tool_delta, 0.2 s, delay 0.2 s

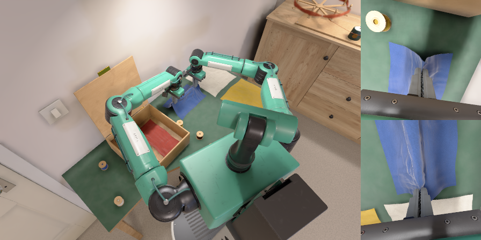R 75 939 933, 0 100 -1, -76 0 65, 2. L -51 938 798, -1 100 0, -76 0 65, 2. Base. Camera 1019, -2 82 58, 100 2 0

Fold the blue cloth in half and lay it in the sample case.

R501496459500500500498 L500496458500500500498 B500500500
